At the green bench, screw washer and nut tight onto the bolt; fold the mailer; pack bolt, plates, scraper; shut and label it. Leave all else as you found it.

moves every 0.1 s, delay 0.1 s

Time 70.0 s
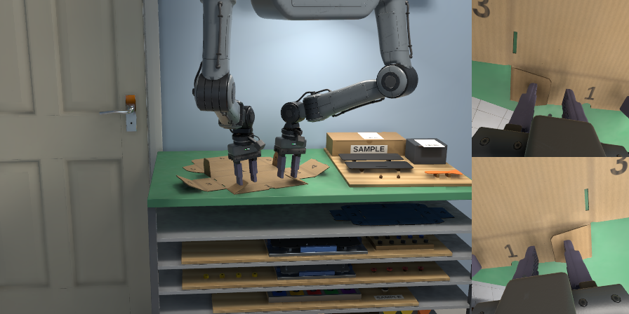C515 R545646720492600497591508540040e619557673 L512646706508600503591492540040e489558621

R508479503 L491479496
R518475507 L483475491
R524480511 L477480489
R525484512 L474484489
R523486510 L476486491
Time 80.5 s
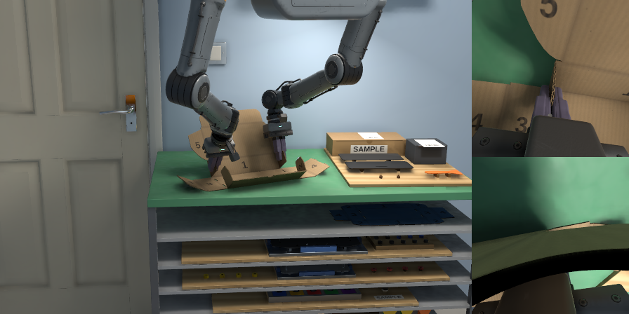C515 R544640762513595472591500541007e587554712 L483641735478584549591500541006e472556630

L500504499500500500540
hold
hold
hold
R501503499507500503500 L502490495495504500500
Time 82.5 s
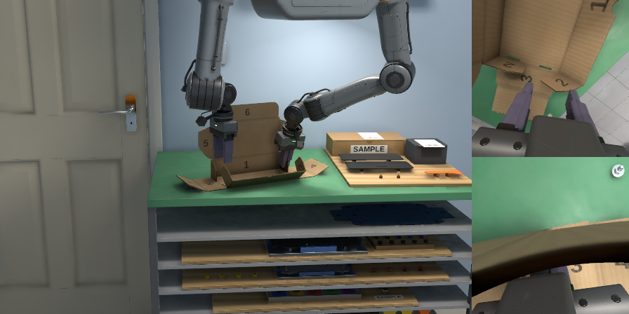C515 R546644758486593532591500541007e626556699 L493626709501600502546501411050e483558628

hold
hold
hold
hold
L501509500
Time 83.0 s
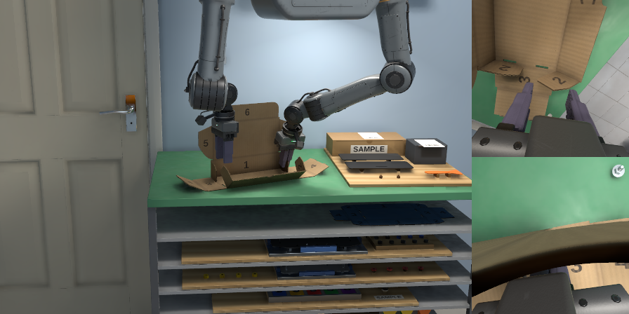C515 R546644757485593532591500541007e626556699 L493626709500600501541501409050e485559629

L502517501
L499517501
L499512502
L497506505
L495504510
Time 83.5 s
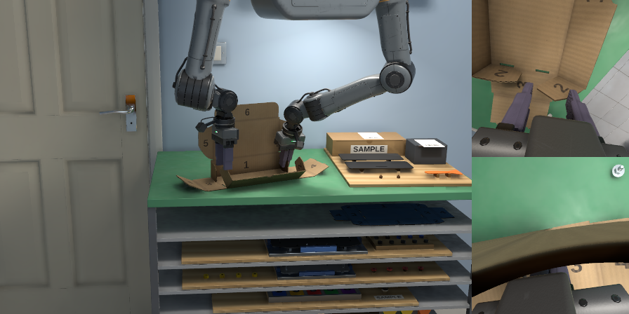C515 R546644757486593532591500541007e626556699 L493632710500600500541500409051e476557631

L494505513500500500500
L494506513
L494507512
L494508511
L494509510
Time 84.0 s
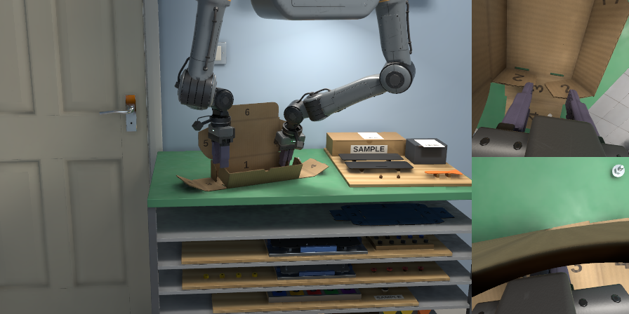C515 R546644757486593532591500541007e626556698 L490633717500600499541499409050e477558638

L495509508
L497510505
L498510502
hold
L501507497
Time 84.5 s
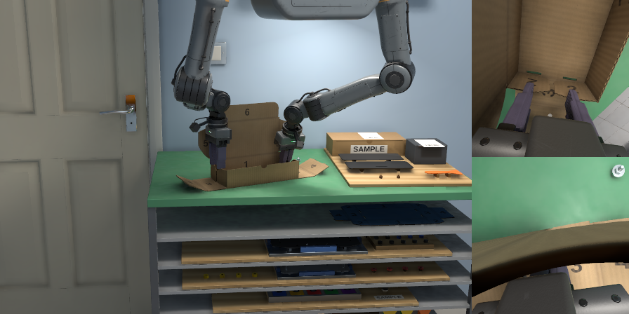C515 R546644758486594532591500541007e626556698 L488635722500600499541499409049e474557643

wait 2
R501503498500499500540
R501503498500499500540
R501503498500500500540
R501503498500500500540
R501503498500500500540
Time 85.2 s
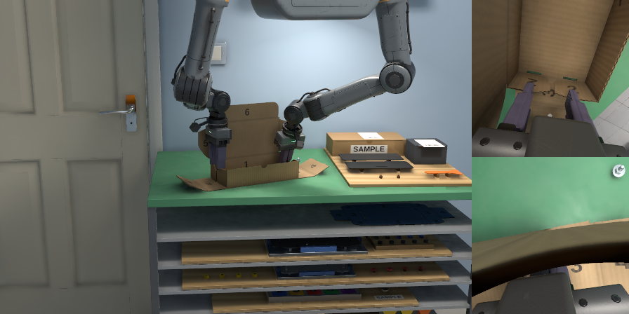C515 R546644757485594532591500541011e626556698 L488635722500600500541500409050e474557643

R500501500500500500540 L501507496
R501500500500500500532
R501500499
hold
hold
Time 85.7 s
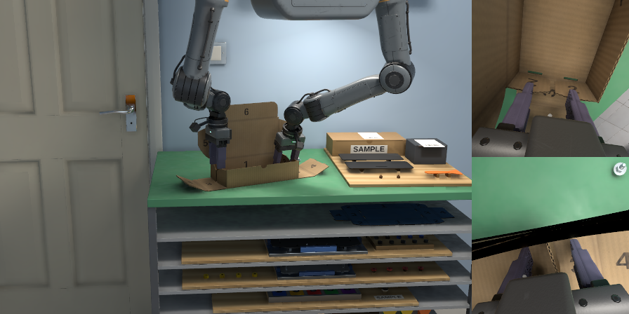C515 R546645757485594532591500541064e626556698 L487635722500600501541501409050e473557643

hold
hold
R502490497
R505472494
R513466493499494497500
R522473497499484494500
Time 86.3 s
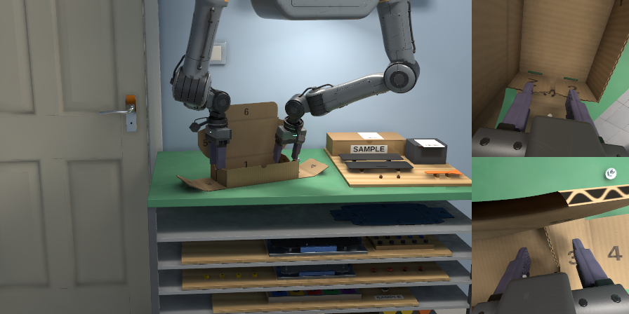C515 R547637756485594531591500542064e629556697 L487635722500600501541501409050e473557643

R530484503499473492500
R536495506499465489500
R540500508499461488500
R542501509498460487500
R542503511498461487500
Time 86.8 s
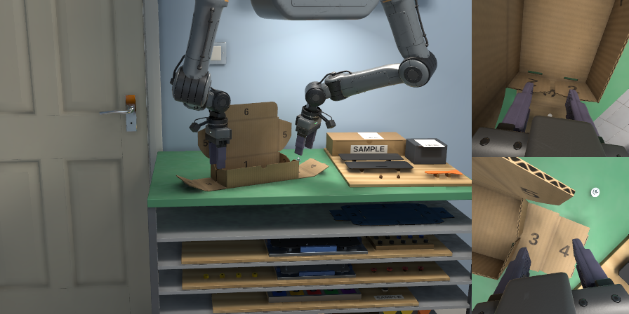C515 R566631758488597522550487586064e641551698 L487635722500600501541501409050e473557643

R539508513499461488500
R536515515499461489500
R532522518500463491500
R523520516501472493500
R511510507501487497500
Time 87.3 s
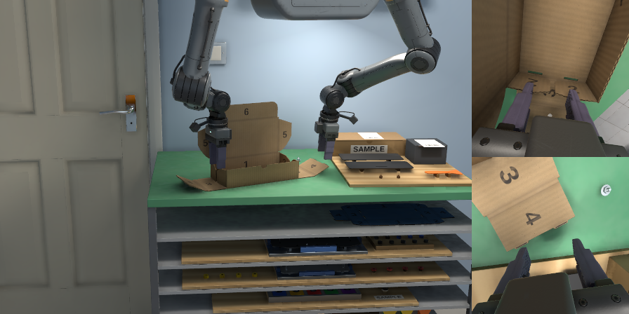C515 R585638767495599515478484596064e649542714 L487635722500600501541501409050e473557643

R502502500500497499500
hold
hold
R498511498498500504500
R496520496496500508500
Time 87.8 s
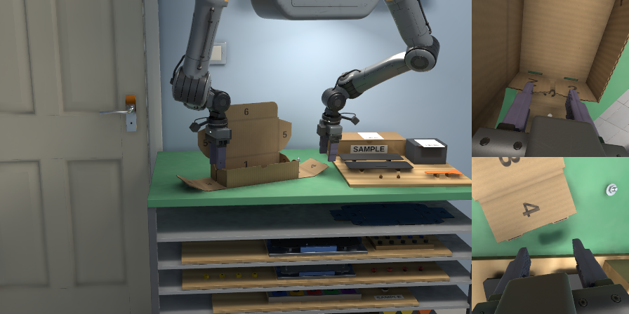C515 R586640768495599515472484595064e649541717 L487635722500600501541501409050e473557643

R491515493494501513500
R485504491492502517500
R481495490491503517500
R476489488491506515500
R472486487491514510500
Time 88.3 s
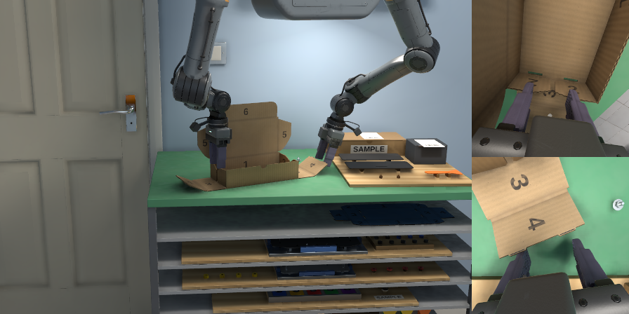C515 R581643765470595503479491597064e648542716 L488635723499600501541501409050e473557643

R477486488490521504500
R484484492492525497500
R486484493495526490500
R485486492497525487500
R485487491498525486500
